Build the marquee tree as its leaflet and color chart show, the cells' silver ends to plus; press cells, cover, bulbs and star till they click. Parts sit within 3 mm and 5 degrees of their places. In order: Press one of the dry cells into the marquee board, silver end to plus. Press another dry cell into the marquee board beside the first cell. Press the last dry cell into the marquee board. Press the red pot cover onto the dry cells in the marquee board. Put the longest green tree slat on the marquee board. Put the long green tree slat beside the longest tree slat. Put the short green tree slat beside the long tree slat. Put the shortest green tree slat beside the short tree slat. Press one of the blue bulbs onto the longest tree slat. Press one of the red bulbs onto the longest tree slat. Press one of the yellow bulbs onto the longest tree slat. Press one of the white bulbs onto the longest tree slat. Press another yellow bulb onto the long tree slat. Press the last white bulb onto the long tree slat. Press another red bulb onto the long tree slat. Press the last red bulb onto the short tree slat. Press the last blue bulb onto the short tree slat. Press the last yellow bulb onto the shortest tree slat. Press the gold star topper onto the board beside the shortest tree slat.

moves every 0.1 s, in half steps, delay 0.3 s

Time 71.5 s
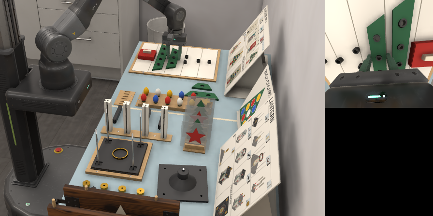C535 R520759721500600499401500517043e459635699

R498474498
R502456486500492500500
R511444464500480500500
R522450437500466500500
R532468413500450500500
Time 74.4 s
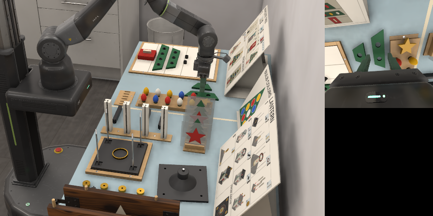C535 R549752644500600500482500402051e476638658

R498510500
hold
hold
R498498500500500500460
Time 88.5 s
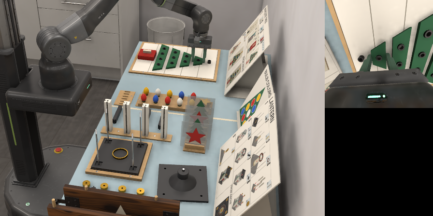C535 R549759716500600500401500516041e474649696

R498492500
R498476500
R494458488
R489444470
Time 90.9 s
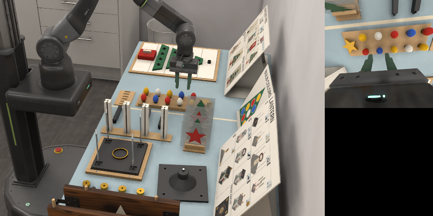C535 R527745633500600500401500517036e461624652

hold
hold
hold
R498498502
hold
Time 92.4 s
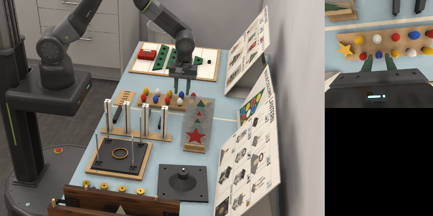C535 R526753633499600500401499517036e464627652

R498498500500500500464
hold
R498500500
R498500500
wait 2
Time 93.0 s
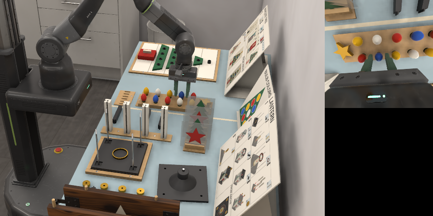C535 R526754633499600500401499517036e466628652

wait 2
R498482500
R498462504
R495444522
R491438548
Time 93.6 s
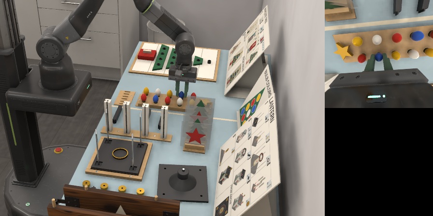C535 R526754633499600500401499517022e466628652

R486450578
R483468598
R481482608
R481490612
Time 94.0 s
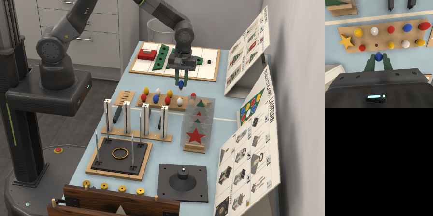C535 R525743640499600500401499517022e459623654

R481492612
R481492610
R479490609
R479490611
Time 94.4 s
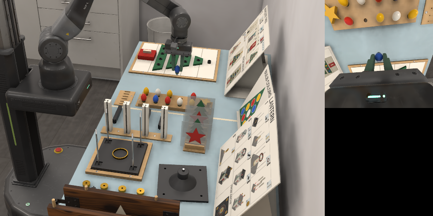C535 R521739664499600499401499517022e453619665

R481492612
R483492610
R481492610
R479492609
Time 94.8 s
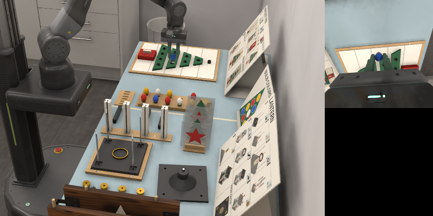C535 R517738688499600499401499517022e449618676

R481490610
R481490608
R479494607
R481502608
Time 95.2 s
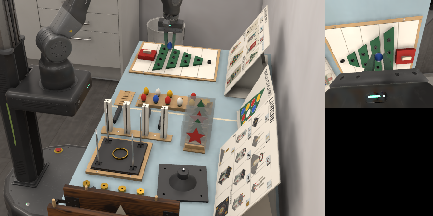C535 R513736712499600499402499517022e446619687

R484516596
R486532578
R491538546
R496534518
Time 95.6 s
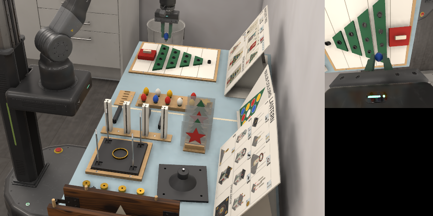C535 R510736733499600499401499517022e444623698

R498518504502498498500
R498504500
R498498498
hold
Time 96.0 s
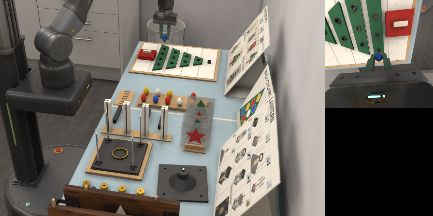C535 R508744744499600500401499517022e446629705

hold
hold
R498498498
R498498496
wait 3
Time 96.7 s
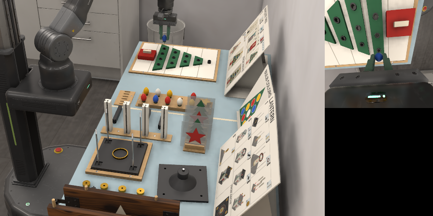C535 R508744744500600500401500516022e446629706

R498510500500502502500
R500522500
R500530500
R498528500
R498524498
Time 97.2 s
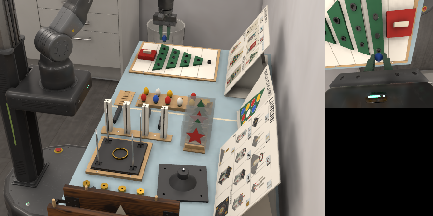C535 R508745744499600500401499517022e446629706

R498518498
R498518498
R498518498
R498518498
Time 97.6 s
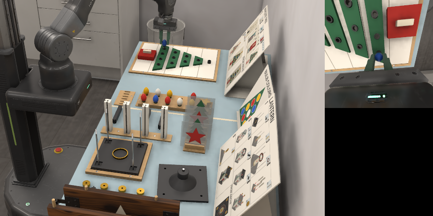C535 R508751744499600500402499517022e448632708

R498522498
hold
hold
R498508498
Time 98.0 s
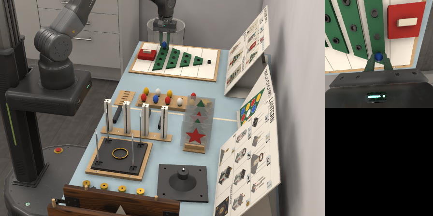C535 R508753744499600500401499517023e449633709

R498494498
R498492498
hold
hold
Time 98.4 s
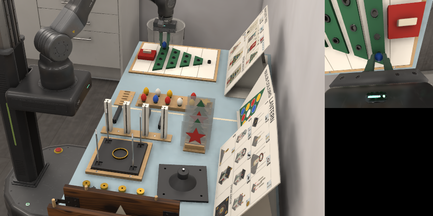C535 R508753744499600500402499517022e449633709

R498492498500500500510
hold
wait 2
R498490498
R498474498
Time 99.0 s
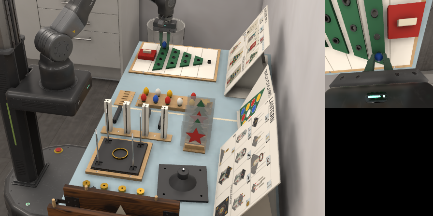C535 R508753744499600500402499517022e449633708

R502458486500498500500
R507446464500496500500
R516452436500494500500
R520470408500490500500
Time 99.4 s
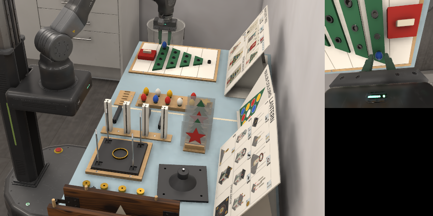C535 R508750744499600500402499517032e448631707

R525490395500488500503
R527498391500488500500
R527502391498488500500
R527502391498488500500
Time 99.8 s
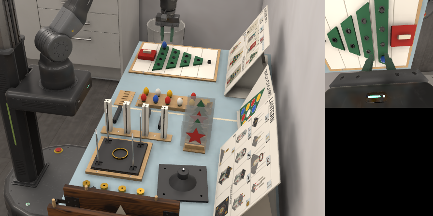C535 R511741735499600500401499514032e447625698

R527504391500488500500
R527504391500490498500
R525504391500490498500
R525504393500488500500
